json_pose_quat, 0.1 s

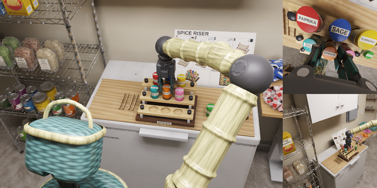R 731 -207 169, 0 0 -100, -12 -99 0, 39. Camera -277 -271 1077, 72 14 -68, 11 -99 -8
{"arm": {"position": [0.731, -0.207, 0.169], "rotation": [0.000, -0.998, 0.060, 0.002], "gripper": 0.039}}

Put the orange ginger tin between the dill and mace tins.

{"arm": {"position": [0.731, -0.208, 0.168], "gripper": 0.036}}
